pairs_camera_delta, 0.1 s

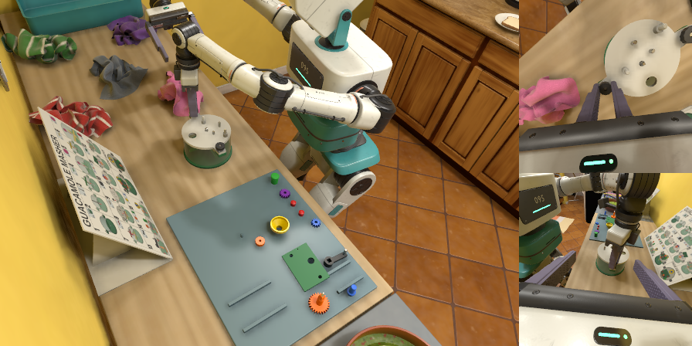R -235 -388 1187, 46 87 -16, -84 38 -39, 128. L -213 -205 1205, -5 66 75, 11 75 -65, 25. Base. Camera 893, 6 -66 -75

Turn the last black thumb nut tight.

R: position x=+0 y=+0 z=+0 | L: position x=+1 y=+1 z=-1 rotation rx=-1.4 ry=+16.7 rz=+19.2 grip=-25 | base forward=+0 left=+0 turn_left=+0.0
